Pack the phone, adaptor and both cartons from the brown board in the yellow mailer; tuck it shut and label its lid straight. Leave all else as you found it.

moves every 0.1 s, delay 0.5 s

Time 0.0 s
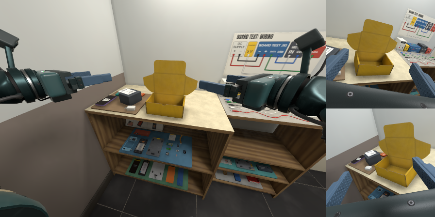C531 R541525329450510586587500550110e612580269 L455525337558507581582493443110e387585278

hold
R500497500 L500498500
R500491500e500491500 L500491500e500491500
R500483500e500483499 L500483500e500483500
R500477500e500477500 L500476500e499476500
R500473500e500474503 L500473500e497472502
R500474500e500475503 L500475500e498474502
R500479500e500480500 L500480500e500480500
R500482500e500481499 L500481500e501481499
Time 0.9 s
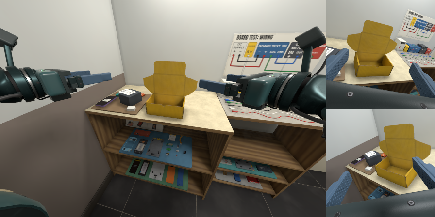C531 R541525329450510586587500550110e612579269 L455524337558507581582493443110e387584278

R500480500e500480499 L500479500e500480500
R500483500e500482498 L500482500e502483499
R500490500e500489496 L500490500e504491498
hold
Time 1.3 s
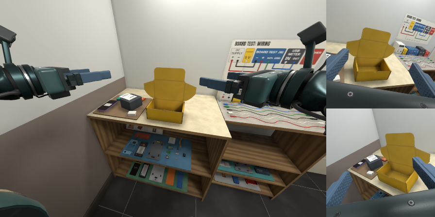C531 R541523330450510586587500550110e612578270 L455523337558508581582493443110e386582278

hold
hold
hold
R500499500
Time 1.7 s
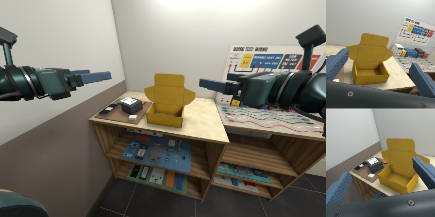C531 R541525329450510586587500550110e612580269 L455524337558507581582493443110e387584278

B503501500
B512502500
L500500501 B525505500
B538507499
B549509499
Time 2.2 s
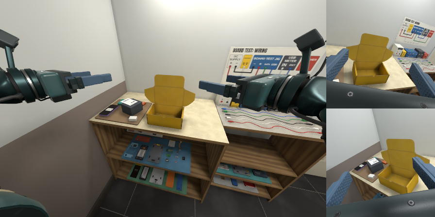C531 R541525329450510586587500550110e612580269 L455525337558507581582493443110e387585278

B556511499
B560512499
B562512499
B560512499
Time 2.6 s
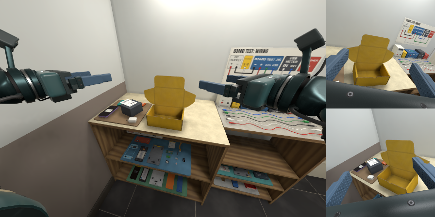C530 R541525329450510586587500550110e612580272 L455524337558507581582493443110e387585281

B555511499
B548509499
B538507500
B526505500
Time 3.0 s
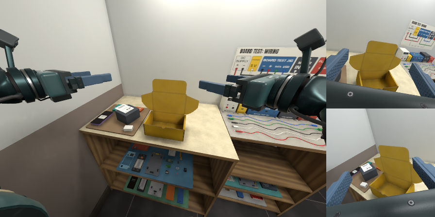C531 R541525329450510586587500550110e612580272 L455525337558507581582493443110e387584281

B512503500
hold
hold
hold
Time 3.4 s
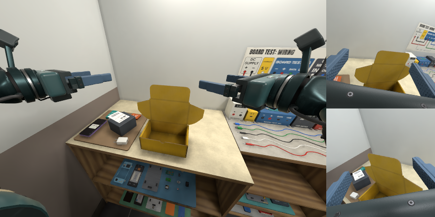C531 R541525329450510586587500550110e612580270 L455525337558508581582493443110e387584279

hold
hold
hold
hold
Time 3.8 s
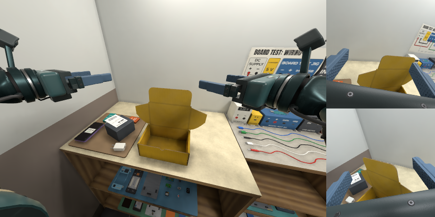C531 R541525330450510586587500550110e612580269 L455524337558507581582493443110e387584278

Le508506508
Le515511515
Le515510515
hold
hold
